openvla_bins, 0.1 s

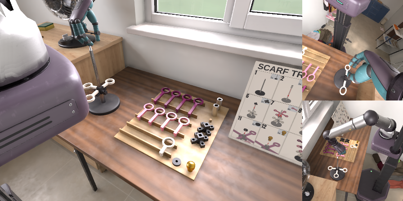R -214 -224 676, 27 77 58, -61 60 -51, 22, tips 15 28 125, 24 65 126, 6 66 125, -10 40 66, -22 40 59. Base. Camera 563, -3 -79 -61

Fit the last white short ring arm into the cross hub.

145 143 123 131 137 132 60 128 128 128 128 128 128 128 128 128 128 128 128 128 128 128 128 128 128
